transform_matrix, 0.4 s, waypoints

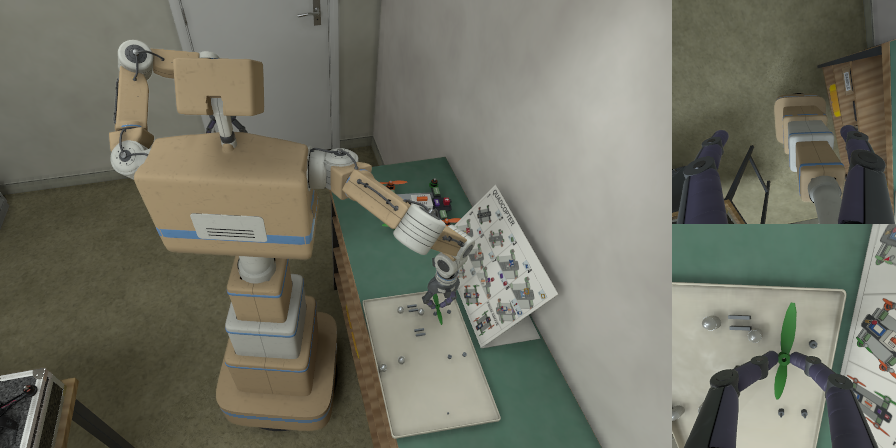R -112 -594 62, 0 0 -100, 23 -97 0, 11, tips 0 -14 146, 0 14 147. L 383 144 280, 0 0 -100, 0 -100 0, 126, tips 0 75 146, 0 -74 147. Base. Camera -874 -354 1293, 66 6 -75, 8 -100 -1
right matrix: 0.974 0.225 -0.003 -0.112 0.225 -0.974 -0.002 -0.594 -0.003 0.001 -1.000 0.062; gripper: 0.011; thumb: 0.000 -0.014 0.146; index: 0.000 0.014 0.147
left matrix: 1.000 0.000 0.000 0.383 0.000 -1.000 0.002 0.144 0.000 -0.002 -1.000 0.280; gripper: 0.126; thumb: 0.000 0.075 0.146; index: 0.000 -0.074 0.147
base: 0.000 0.000 0.000

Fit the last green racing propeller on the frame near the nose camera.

right matrix: 0.974 0.226 0.000 -0.115 0.226 -0.974 -0.001 -0.595 -0.001 0.001 -1.000 0.061; gripper: 0.000; thumb: 0.000 -0.011 0.145; index: 0.000 0.008 0.145
left matrix: 1.000 0.000 0.001 0.380 0.000 -1.000 0.002 0.143 0.001 -0.002 -1.000 0.281
base: 0.026 0.010 -0.020
